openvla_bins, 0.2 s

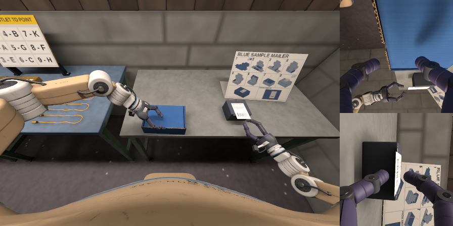R 417 57 611, -34 -69 64, 0 -68 -73, 19, tips 0 -18 146, 0 17 147. L -49 40 581, 61 47 63, 3 -81 58, 48, tips 0 34 147, 0 -31 147. Base. Head 0 54. Camera 1412, 0 -58 -81

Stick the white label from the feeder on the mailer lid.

128 128 128 128 128 128 39 128 128 128 128 128 128 123 122 128 128 125 125 77 128 124 128 128 131 128 128 128 128 128 128
